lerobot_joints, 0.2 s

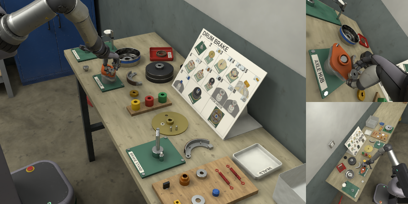R joints 138 37 7 121 23 18 -68, 474 -190 94, 0 0 -100, 97 24 0, 36, tips 13 15 104, 20 63 106, 5 64 106, -8 34 55. Torso joints 835. Base. Camera -153 -1407 898, 47 66 -59, 82 -58 0
{"j1.pos": 138.2, "j2.pos": 37.0, "j3.pos": 6.6, "j4.pos": 121.0, "j5.pos": 23.4, "j6.pos": 17.7, "j7.pos": -67.7, "grip.pos": 44, "thumb_x.pos": 12.6, "thumb_y.pos": 15.1, "thumb_z.pos": 104.5, "index_x.pos": 20.0, "index_y.pos": 63.3, "index_z.pos": 105.8, "middle_x.pos": 5.2, "middle_y.pos": 63.6, "middle_z.pos": 105.8, "ring_x.pos": -8.3, "ring_y.pos": 34.0, "ring_z.pos": 55.3, "t1.pos": 835.3, "forward.pos": 0.0, "left.pos": 0.0, "turn_left.pos": 0.0}

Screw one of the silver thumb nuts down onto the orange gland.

{"j1.pos": 135.0, "j2.pos": 43.6, "j3.pos": 8.5, "j4.pos": 108.0, "j5.pos": 2.3, "j6.pos": -15.8, "j7.pos": -85.6, "grip.pos": 44, "thumb_x.pos": 12.7, "thumb_y.pos": 14.9, "thumb_z.pos": 104.5, "index_x.pos": 20.0, "index_y.pos": 64.1, "index_z.pos": 105.8, "middle_x.pos": 5.2, "middle_y.pos": 63.7, "middle_z.pos": 105.8, "ring_x.pos": -8.3, "ring_y.pos": 33.5, "ring_z.pos": 54.8, "t1.pos": 835.3, "forward.pos": -0.1, "left.pos": -0.1, "turn_left.pos": 0.0}
